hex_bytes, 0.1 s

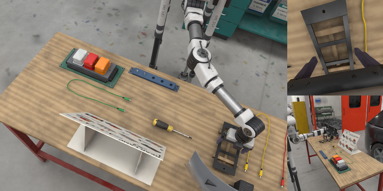R 497 1065 379, -1 100 0, 92 1 -38, 110. Base. Camera 1106, 7 86 51, 100 -8 0

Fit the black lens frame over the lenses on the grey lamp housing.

7FD7FF820800800800000800800800
